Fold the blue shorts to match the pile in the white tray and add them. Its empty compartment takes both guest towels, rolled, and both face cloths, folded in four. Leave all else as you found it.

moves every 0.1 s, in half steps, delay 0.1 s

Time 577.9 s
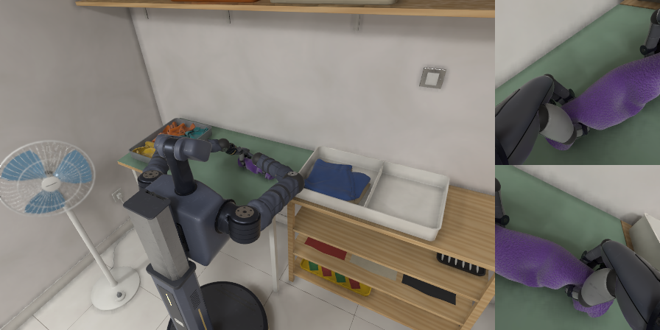C537 R501777596489598519566493574015t517531625i521560626m503561626r487557622l473556609e526716497 L473777619520598493437507423015t515475625i521444627m503444626r487449623l472450609e375715573

Lt501489498
Li500507498
Lt500490498
Lt500491498i500506498
hold
Lt500491499m500504499
R500498500500498500500 L499500498t500492499
R503494501500494500500 L497494499
R505488502501490502500 L497488499499500498500
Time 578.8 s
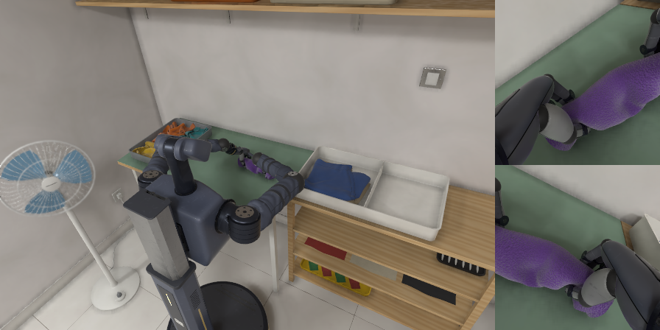C537 R501777596489598519565493575015t517531625i521560626m503561626r488556622l473556609e526716497 L473777619520598493437507423016t515476626i521445627m504445627r487451623l472451609e375715573

R505480502501488502500 L497480499499500498500
R505476502500486500500 L497476499
R504474500500486500500r500499500 L497474497
R504474500500488500500e512480493 L495476498
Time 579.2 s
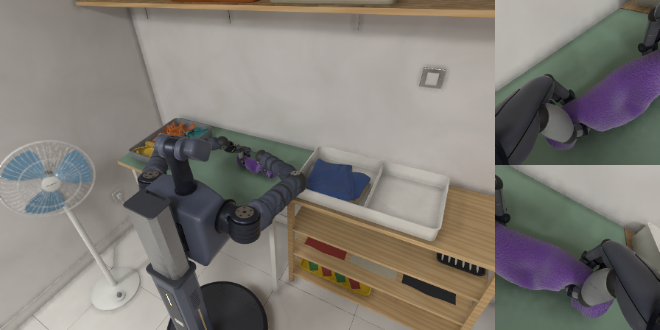C537 R502773596487598517558493581014t518531625i521560626m503560625r488555622l473556609e528714496 L472773618520598492437507423016t515476626i521445627m504445627r487451623l472451609e373714573

R504474500500490500500e509480496 L496474500
R504476500500490500500e511484491 L497474499
R504476500501490502500 L497476497
R506474500501488502500 L497476497
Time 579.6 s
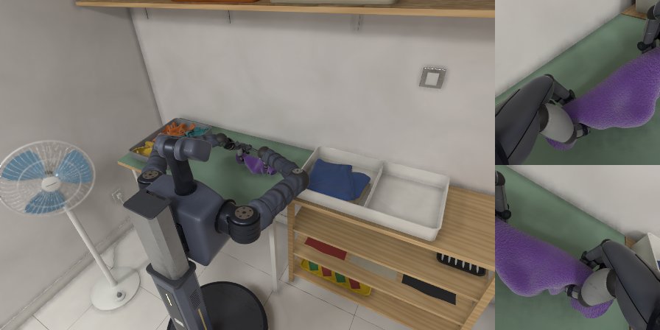C537 R503768596486598516552493585014t518531625i521560626m503560625r488555622l473556609e531711494 L471768618521598492437507423016t515476626i521445627m504445627r487451623l472451609e372711573

R506474500500488500500 L497474499e496480501
R504478499500490500500 L499478498e498486501
R502484499500494500500 L499484498e498490501
R502492499500496500500 L497492499e498494501
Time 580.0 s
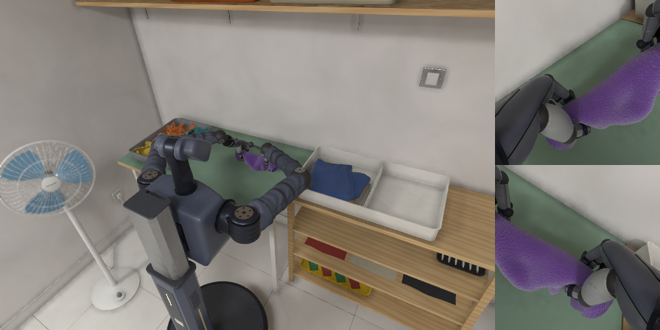C537 R504762596484598515545493589014t518531625i521560626m504559625r488555622l473556609e533708493 L471763618520598492437507423016t515476626i521445627m504445627r487451623l472451609e370708573

L498496501e500502500
Le500500500
R499500498
hold
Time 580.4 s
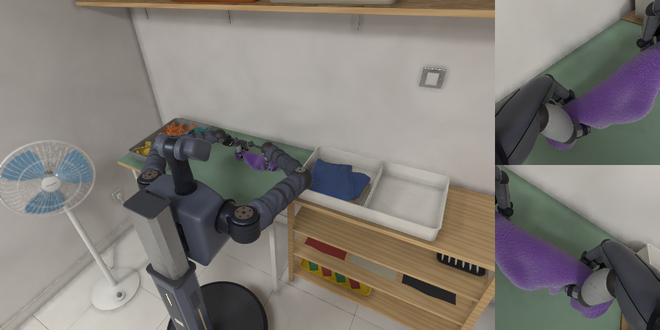C537 R503762596484598515544493590014t518531625i521560626m504559625r488555622l473556609e533708493 L470762618520598492437507423016t515476626i521445627m504445627r487451623l472451609e370708573

L500498500
hold
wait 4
E488498
E462495
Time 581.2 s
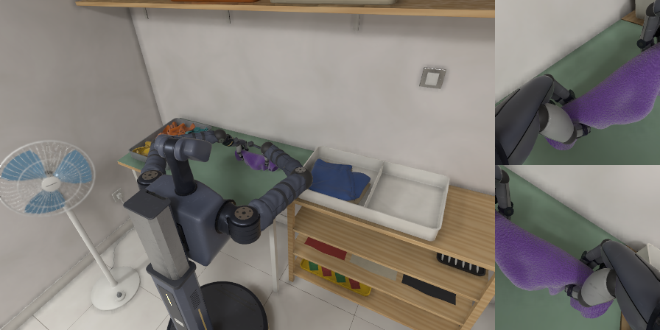C537 R504762596484598515544493590014t518531625i521560626m504559625r488555622l473556609e533708493 L470762618521598492437507423016t515476626i521445627m504445627r487451623l472451609e370708573

E429491
E400487
E385485
E388486
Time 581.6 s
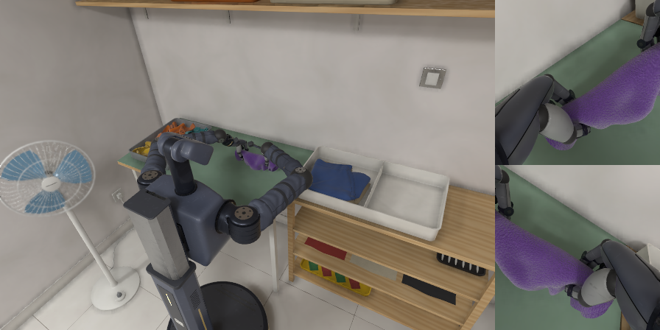C537 R504762596484598515544493590014t518531625i521560626m504559625r488555622l473556609e533708493 L470762618520598492437507423016t515476626i521445627m504445627r487451623l472451609e370708573

E409489
E443493
hold
hold
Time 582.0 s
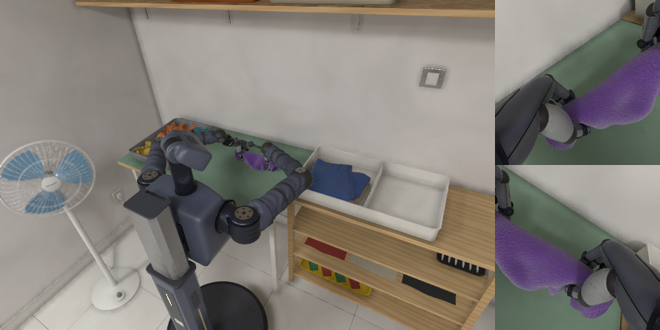C537 R504762596484598515544493590014t518531625i521560626m504559625r488555622l473556609e533708493 L470762618520598492437507423016t515476626i521445627m504445627r487451623l472451609e370708573

hold
hold
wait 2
R504484497500498500500 L502484496500498500500
R505466496500496500500 L504466493500496500500
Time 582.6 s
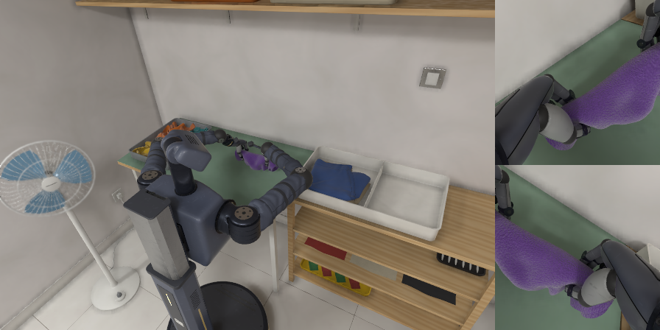C537 R504762596484598515544493590014t518531625i521560626m504559625r488555622l473556609e533708493 L470762618520598492437507423016t515476626i521445627m504445627r487451623l472451609e370708573

R509450491501494498500 L506450485500494500500
R514444487501494498500 L510444478500494500500
R518448483500492500500 L511448474500492500500
R522456480500490500500e524474476 L516456470500490500500e504488502
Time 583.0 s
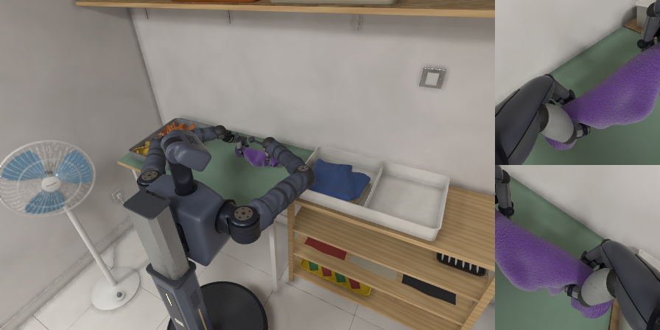C537 R506753594484598515541493591014t518531625i521560626m504559625r488555622l473556609e536703490 L472753615521598493440507421016t515476626i521445627m504445627r487451623l472451609e370704574

R527462476500488500500 L521462461500488500500
R532466470500486500500 L526464455500488500500
R537470465500486500500 L529468450500488500500e526470502
R540474463499486502500 L532474444499488502500
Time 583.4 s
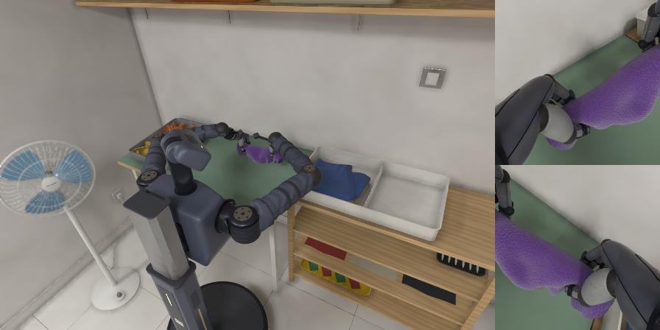C537 R511744589483598514533492594014t518532625i521560626m504559625r488555622l473556609e541699484 L476744607522597495447507416016t514476626i521445627m504445627r487451623l472451609e372701574

R540478463499486502500 L532478444499486502500
R539482464500488500500 L531482446500486500500
R538488468500486500500e524496459 L530488448500486500500
R538492468500486500500 L531490446500486500500
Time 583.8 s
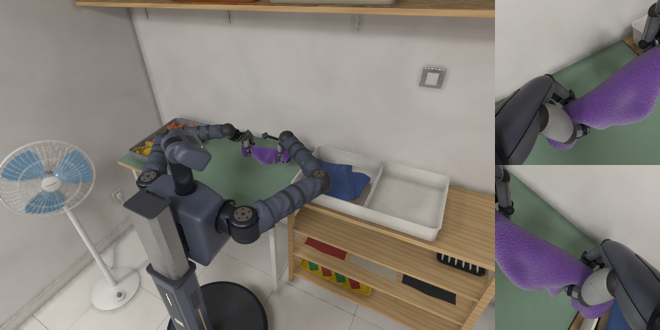C537 R520740581482598512524493597013t519532624i521560626m504559625r488555622l473556609e548699475 L483740595522598497455507411016t514476626i521445627m504445627r487451623l472451609e379697574

R538492466500486500500 L533492447500486500500
R538492466500484500500 L534492448500486500500
R538494468500484500500 L534492448500486500500e556486493
R539496469498486499500 L534494448500486500500e557486492
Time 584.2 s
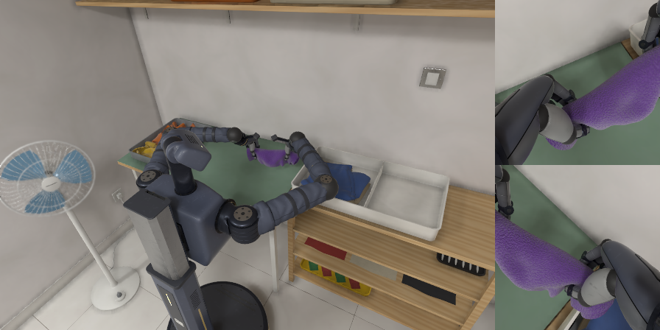C537 R528738574481598510513492599013t519532624i521560626m504559625r488555622l473556609e552699467 L490738584522597499465507406016t514476626i521445627m504445627r487451623l472451609e390695574

R540496467497486501500 L535496446499486502500e560488489
R538494468499486502500 L534496448499486502500e562488486
R530498473500488500500 L527498458500488500500
R523498483500492500500 L520500472500492500500
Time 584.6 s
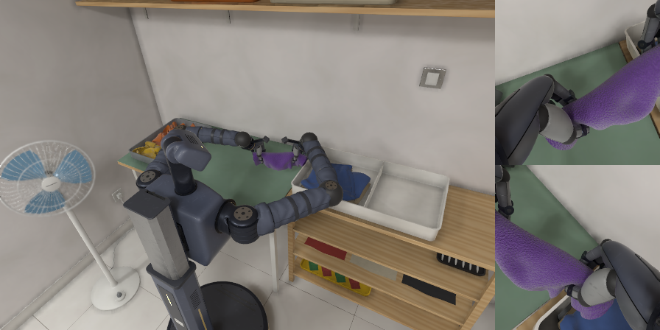C537 R537737566479598507502493600013t519532624i521560626m504559625r488555622l473556609e556701459 L498737572522598501476506403016t513476626i521445627m504445627r487451623l472451609e405692571

R508500493500496500500 L509500487
R501500498
hold
hold
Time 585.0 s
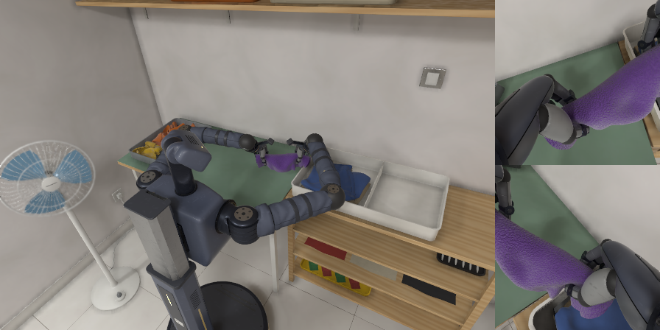C537 R539737564479598507499493600013t519532624i521560626m504559625r488555622l473556609e556702458 L500737569522598502479506403016t513476626i521445627m504445627r487451623l472451609e407692570

hold
hold
B500500495
B500500487
B500500478
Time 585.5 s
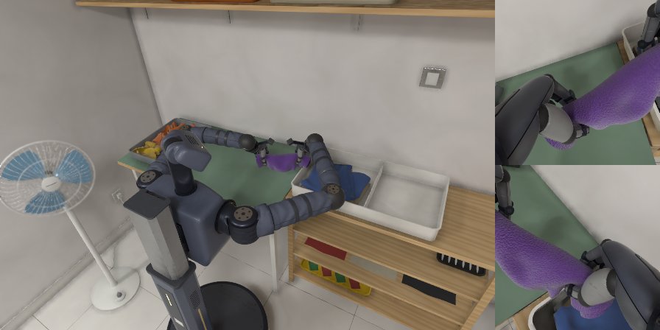C537 R541737563480598507501493600013t519532624i521560626m504559625r488555622l473556609e556702456 L501737568522598501477506403016t513476626i521445627m504445627r487451623l472451609e409692570

R504500497 B500500469
L502498496 B500500460
B500500452
B500500445
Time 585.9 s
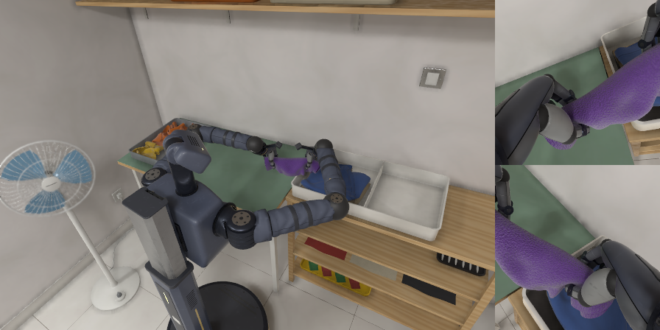C537 R553737548480598509512493599013t518532624i521560626m504559625r488555622l473556609e556702440 L515737558522598498466506406016t514476626i521445627m504445627r487451623l472451609e423692571

R501498496 L503500499 B500500439
B500500433
L501500498 B500500428
B500500424
